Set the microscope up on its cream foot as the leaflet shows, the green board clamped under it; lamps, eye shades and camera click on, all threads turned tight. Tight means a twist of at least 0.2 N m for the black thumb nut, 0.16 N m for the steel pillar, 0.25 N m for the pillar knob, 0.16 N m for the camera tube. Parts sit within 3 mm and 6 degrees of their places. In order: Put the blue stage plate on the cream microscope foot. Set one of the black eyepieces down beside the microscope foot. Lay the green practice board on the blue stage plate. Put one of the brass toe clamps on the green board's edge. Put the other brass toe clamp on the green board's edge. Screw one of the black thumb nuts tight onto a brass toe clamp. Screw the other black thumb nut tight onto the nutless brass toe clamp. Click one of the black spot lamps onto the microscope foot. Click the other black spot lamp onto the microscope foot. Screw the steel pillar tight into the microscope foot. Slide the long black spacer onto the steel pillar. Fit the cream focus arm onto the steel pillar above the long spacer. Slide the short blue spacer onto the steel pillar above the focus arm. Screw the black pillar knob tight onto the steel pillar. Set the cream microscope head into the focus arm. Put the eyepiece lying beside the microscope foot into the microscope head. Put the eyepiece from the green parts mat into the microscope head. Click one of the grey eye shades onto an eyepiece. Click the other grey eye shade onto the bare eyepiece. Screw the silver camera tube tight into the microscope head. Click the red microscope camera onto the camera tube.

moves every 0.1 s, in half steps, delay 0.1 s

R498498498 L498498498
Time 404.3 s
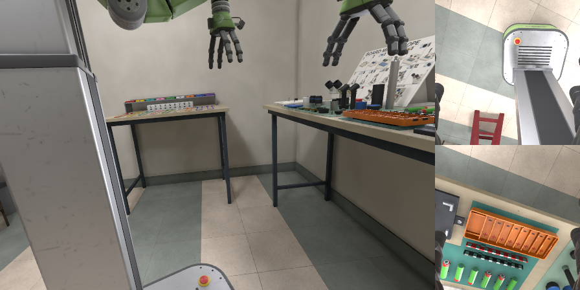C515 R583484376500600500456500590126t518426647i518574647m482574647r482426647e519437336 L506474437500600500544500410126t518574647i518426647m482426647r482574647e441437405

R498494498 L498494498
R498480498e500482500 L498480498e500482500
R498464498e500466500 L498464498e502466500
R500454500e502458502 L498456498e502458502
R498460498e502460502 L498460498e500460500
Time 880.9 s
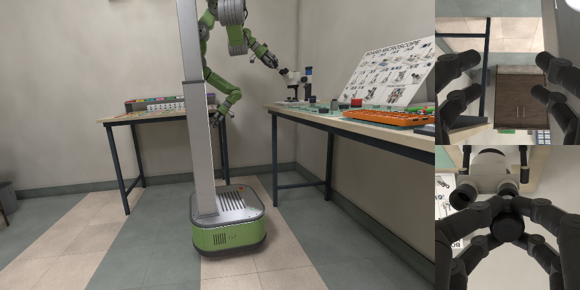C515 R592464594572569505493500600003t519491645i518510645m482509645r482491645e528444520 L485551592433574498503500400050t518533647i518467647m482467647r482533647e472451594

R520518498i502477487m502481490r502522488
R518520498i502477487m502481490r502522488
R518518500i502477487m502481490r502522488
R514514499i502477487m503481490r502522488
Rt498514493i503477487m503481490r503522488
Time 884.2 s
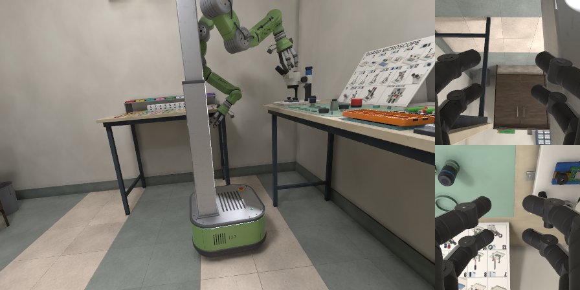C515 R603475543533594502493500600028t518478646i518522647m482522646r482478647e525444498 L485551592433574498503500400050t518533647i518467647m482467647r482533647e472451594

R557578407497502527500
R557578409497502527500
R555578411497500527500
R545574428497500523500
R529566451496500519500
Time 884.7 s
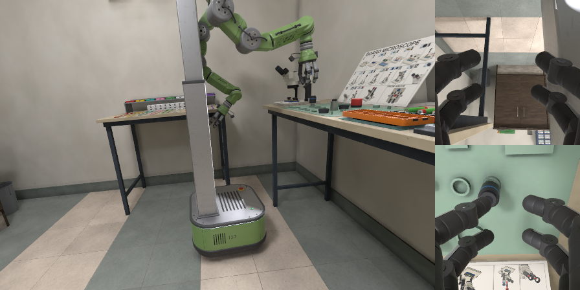C515 R617496519508600501493499600028t518478646i518522647m482522646r482478647e537446500 L485551592433574498503500400050t518533647i518467647m482467647r482533647e472451594

R514546477496500513500
R504520491
hold
hold
hold
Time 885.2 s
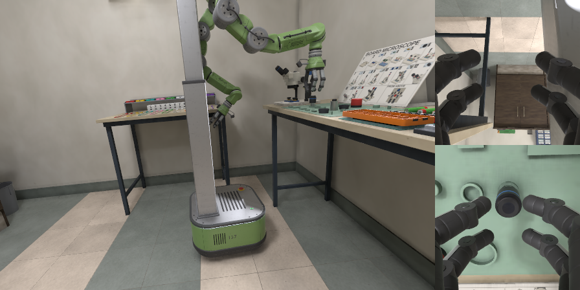C515 R620504514499600500493500600028t518478646i518522647m482522646r482478647e545446500 L485551592433574498503500400050t518533647i518467647m482467647r482533647e472451594

hold
hold
R500498502
hold
hold
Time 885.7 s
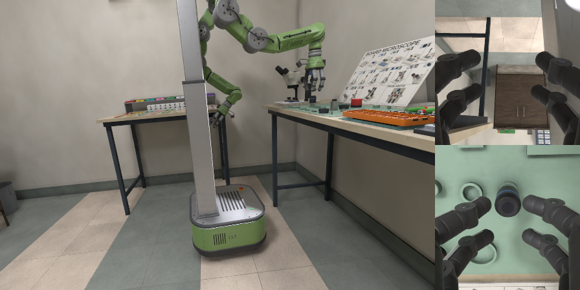C515 R620504514500600500493500600028t518478646i518522647m482522646r482478647e545446500 L485551592433574498503500400050t518533647i518467647m482467647r482533647e472451594

hold
R498524498
R498550498
R498554500
R498542500
R498522500
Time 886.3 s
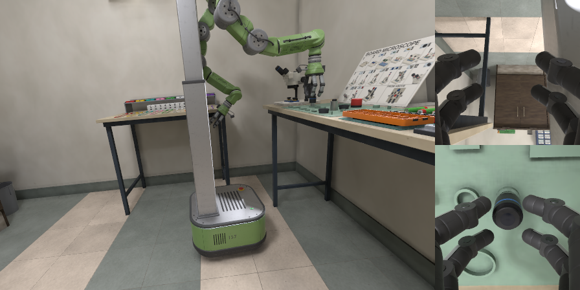C515 R620512514499600499493501600028t518478646i518522647m482522646r482478647e545448500 L485551592433574498503500400050t518533647i518467647m482467647r482533647e472451594

R498506500502500498500
hold
hold
hold
hold
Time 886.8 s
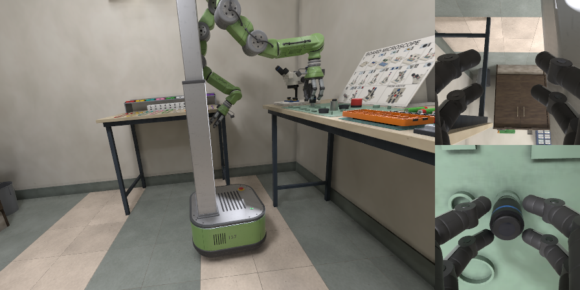C515 R620515514500600500493500600028t518478646i518522647m482522646r482478647e544449500 L485551592433574498503500400050t518533647i518467647m482467647r482533647e472451594

Rt500505500i500495500m500495500r500506500
hold
Rt500505500i500495500m500495500r500506500
Rt500505500i500495500m500495500r500506500
Rt500505500i500495500m500495500r500506500
Rt500505500i500495500m500495500r500506500
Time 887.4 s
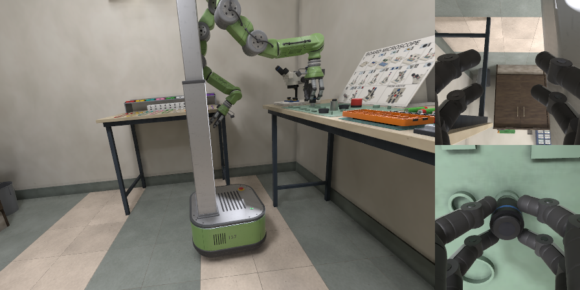C515 R620515514500600500493500600015t518485647i518516647m482516647r482485647e544449500 L485551592433574498503500400050t518533647i518467647m482467647r482533647e472451594

Rt500505500i500495500m500495500r500506500
Rt500501500i500498499m500499500r500502499
Rt500506497i500489495m500490496r500511495
Rt500513493i500479489m500480490r500520489
Rt500517491i500474486m500474486r500526486
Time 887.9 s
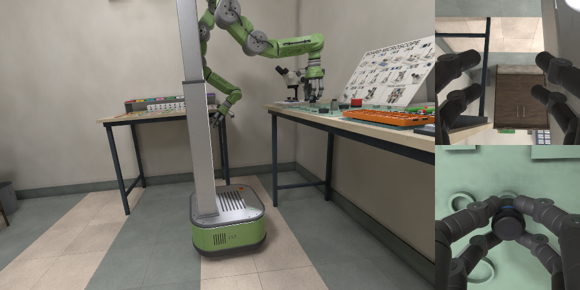C515 R620515514500600500493500600009t518488647i518513647m482513647r482489647e544449500 L485551592433574498503500400050t518533647i518467647m482467647r482533647e472451594

Ri500476488m500477488
R500490498m500480490r500523488
R498476498m500483491
R498468500e500484500 Le500502500
R498464500t498514493
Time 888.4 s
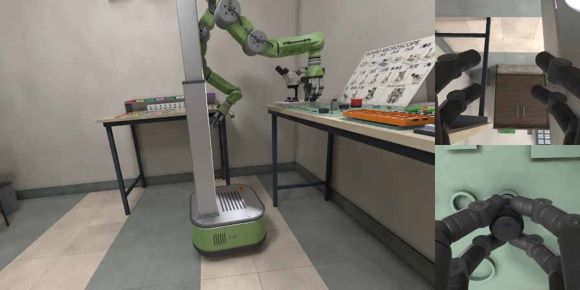C515 R620513514501600500493500600004t520491645i518511645m482507644r482493645e544448500 L485551592433574498503500400050t518533647i518467647m482467647r482533647e472451594

R498472500
R500486498
hold
R500498500
hold
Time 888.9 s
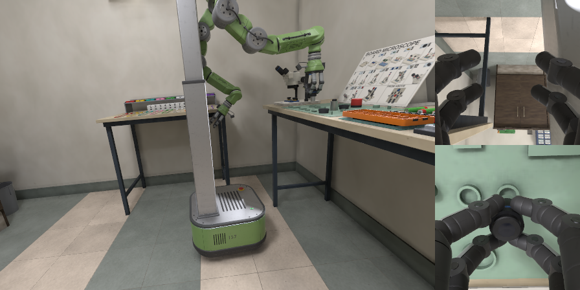C515 R620508514501600500493500600004t520491645i518511645m482507644r482493645e544446500 L485551592433574498503500400050t518533647i518467647m482467647r482533647e472451594

R490488512501500496500i501477488m501484492r501521489
R479470535502500489500
R463452560500500480500
R451436581501500473500
R445426593504500469500
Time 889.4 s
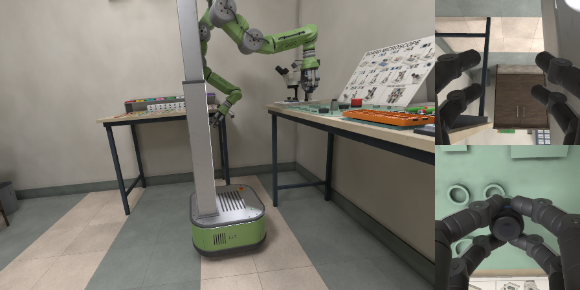C515 R616502521509600500493500600004t520491645i518511645m482507644r482493645e537447500 L485551592433574498503500400050t518533647i518467647m482467647r482533647e472451594

R444422597503500467500t497514493i501477488m501484492r501521489
R445422599503500467500i501476488m501484492r501521489
R445422599504500469500i501476488m502484492r501520489
R446424597504500469500i502476488m502484492r502520489
R446424599503498467500i502476488m502484492r502520489
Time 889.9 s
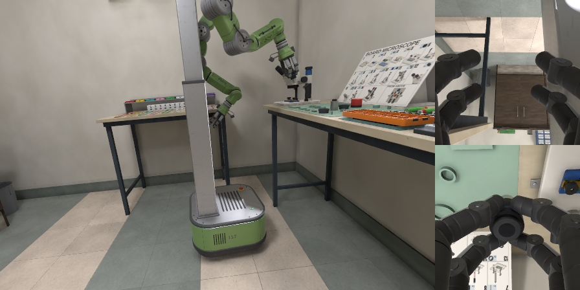C515 R602481547538592502493501600004t520491645i518511645m482507644r482493645e524447497 L485551592433574498503500400050t518533647i518467647m482467647r482533647e472451594

R446424599503498467500i502476488m502484492r502520489
R446426599504500469500i502476488m502484492r502520489
R460442586504500469500i502476488m502484492r502520489
R482470565505498473500i502476488m502484492r502520489
R500492541502498481500t497515492i502476487m502484492r502520489
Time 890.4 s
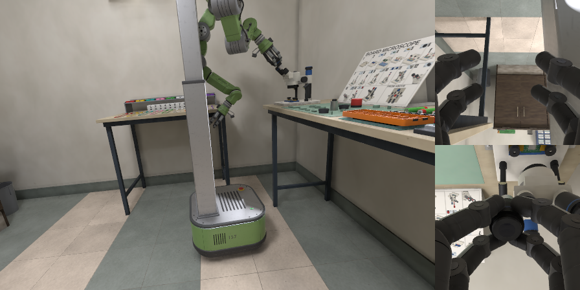C515 R589461575567574504493500600004t520491645i518511645m482507644r482493645e525445506 L485551592433574498503500400050t518533647i518467647m482467647r482533647e472451594

R503498516502500491500i502476487m502484492r502520489
Ri502476487m502484492r502520489
Ri502476487m502484492r502520489
R502500498500498500500i502476487m502484492r502520489
R500500498i502476487m502484492r502520489
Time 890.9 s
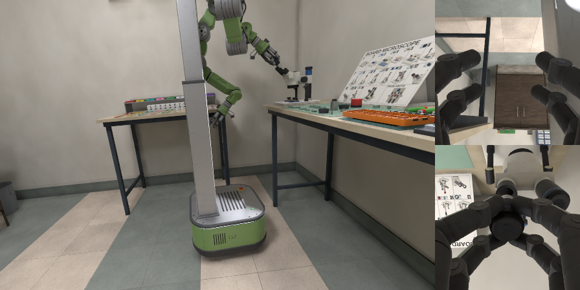C515 R590460578571570505493500600004t520491645i518511645m482507644r482493645e525446507 L485551592433574498503500400050t518533647i518467647m482467647r482533647e472451594

Ri502476487m502484492r502520489
R504504499i502476487m503484492r503520489
R512512500i503476487m503484492r503520489
R516516499502500498500i503476487m503484492r503520489
R518518500i503476487m503485492r503520489
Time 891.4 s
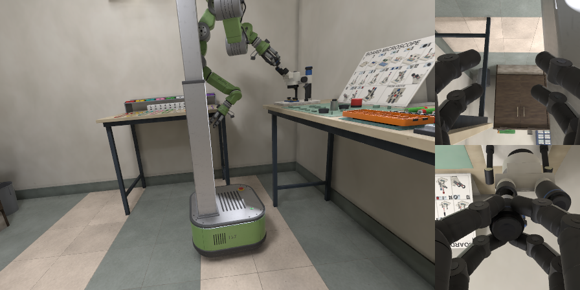C515 R591462578571570506492500600004t520491645i518511645m482507644r482493645e525446507 L485551592433574498503500400050t518533647i518467647m482467647r482533647e472451594

R516516501i503476487m503485492r503520489
R516516499i503476487m503485492r503520489
R516514499i503476487m503485492r503520489
R514514499i503476487m503485492r503520489
R515514501i503476487m503485492r503520489
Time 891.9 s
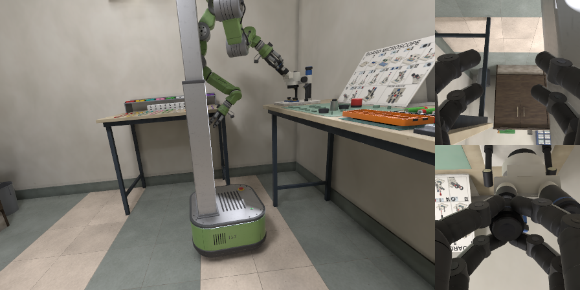C515 R596466579572569506492499600004t520491645i518511645m482507644r482493645e526448507 L485551592433574498503500400050t518533647i518467647m482467647r482533647e472451594

R516514499i503476487m503485492r503520489
R512512500i503476487m503485492r503520489
Ri503476487m503485492r503520489
Ri503476487m503485492r503520489
R502500498i503476487m503485492r503520489
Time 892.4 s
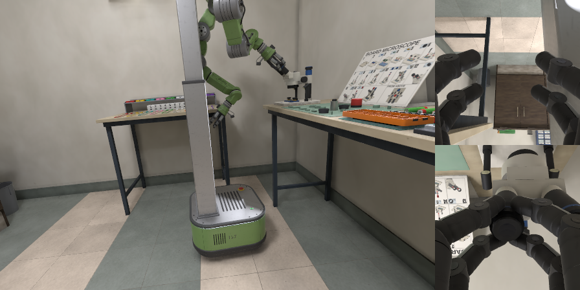C515 R599469579572569506492499600004t520491645i518511645m482507644r482493645e526449507 L485551592433574498503500400050t518533647i518467647m482467647r482533647e472451594

Ri503476487m504485492r503520489
Ri503476487m504485493r504520490
Rt498511495i503481491m503488495r503515493
Rt499504499i501493498m501496499r501505498
Rt500499500i500501500m500501500r500499500
Rt500499500i500501500r500499500
Rt499498500i500502500m500502500r500499500
Rt499498500i500502500m500503500r500498500
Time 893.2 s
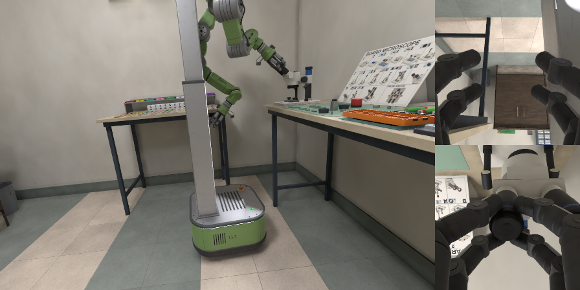C515 R599469579572569506492499600009t521489645i518513646m482509645r482491646e526449507 L485551592433574498503500400050t518533647i518467647m482467647r482533647e472451594

Rt499494500i500505500m500507500r500492500
Rt498486500i500513500m500516501r500482500
Rt498482500i500517500m500517501r500478500
Rt499488501i500510501m500512502r500486501
Rt500497501i500503501m500505501r500495501
